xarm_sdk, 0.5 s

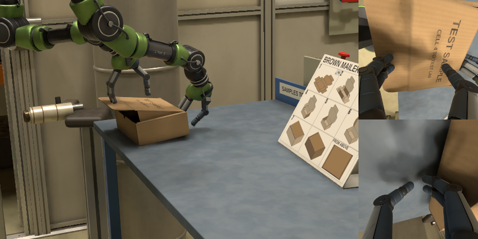R 579 -31 31, -22 28 -94, -98 -8 21, 17, tips 0 -17 145, 12 16 147, -12 16 146. L 381 -13 142, 9 0 -100, 100 -2 9, 99, tips 0 58 146, 12 -58 146, -12 -57 146. Base. Camera -191 -1828 536, 37 90 -25, 92 -39 -4
right.set_servo_cartesian([578.8, -30.6, 31.1, 167.5, 16.6, -89.2])
right.set_gripper_position(113)
right.move_thumb(0.0, -17.5, 145.1)
right.move_index(11.5, 16.3, 146.7)
right.move_middle(-11.5, 16.4, 146.4)
left.set_servo_cartesian([381.3, -13.1, 142.3, 174.6, 0.1, 88.9])
left.set_gripper_position(668)
left.move_thumb(0.0, 58.5, 145.7)
left.move_index(11.5, -58.2, 146.4)
left.move_middle(-11.5, -57.3, 146.4)
base.move(0.0, 0.0, 0.0)

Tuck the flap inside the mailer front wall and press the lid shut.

right.set_servo_cartesian([578.9, -30.6, 31.1, 167.6, 16.6, -89.2])
right.set_gripper_position(114)
right.move_thumb(0.0, -17.6, 145.1)
right.move_index(11.5, 16.2, 146.7)
right.move_middle(-11.5, 16.5, 146.4)
left.set_servo_cartesian([376.7, -13.4, 117.6, 175.8, 0.2, 88.8])
left.set_gripper_position(671)
left.move_thumb(0.0, 58.3, 145.7)
left.move_index(11.5, -57.7, 146.5)
left.move_middle(-11.5, -57.3, 146.5)
base.move(0.0, 0.1, 0.0)
